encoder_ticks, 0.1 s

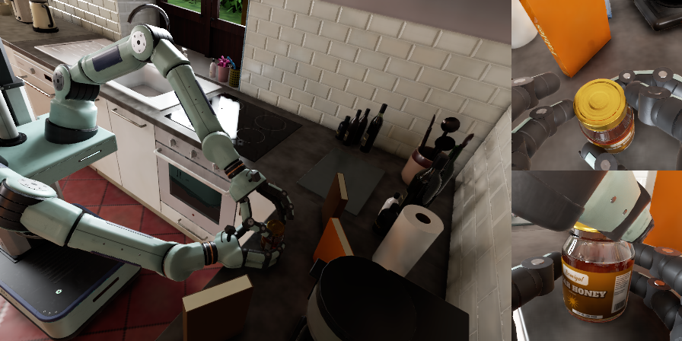R joints 2 92 30 38 68 35 -59, 930 159 858, 61 79 -5, 79 -61 0, 55, tips 0 -39 176, 15 38 178, -15 38 178. L joints -6 53 -6 78 28 -10 40, 928 162 920, 84 -12 -53, -24 -96 -16, 53, tips 0 38 176, 15 -44 178, -15 -31 179. Torso joints 441. Camera 1058 -382 1508, -30 74 -60, 87 47 15
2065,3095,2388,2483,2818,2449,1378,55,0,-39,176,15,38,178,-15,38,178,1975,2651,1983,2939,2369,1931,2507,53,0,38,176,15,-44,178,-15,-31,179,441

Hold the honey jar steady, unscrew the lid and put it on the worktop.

2063,3096,2386,2479,2818,2447,1381,40,0,-10,168,15,15,172,-15,15,172,1837,2685,1806,2937,2542,1915,2538,38,0,29,174,15,-44,178,-15,-12,173,441
